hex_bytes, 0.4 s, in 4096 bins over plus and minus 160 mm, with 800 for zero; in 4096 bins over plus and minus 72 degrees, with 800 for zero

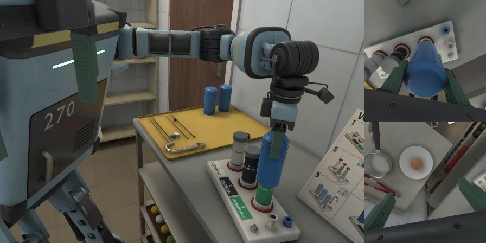R -120 104 222, 0 100 0, 30 0 95, 110. L 231 320 531, 1 100 1, -29 1 -96, 58. Base. Camera 536, 2 44 90, 100 -4 0

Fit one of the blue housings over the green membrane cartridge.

8008008008008008000007FE804AB58008008008FF800800800
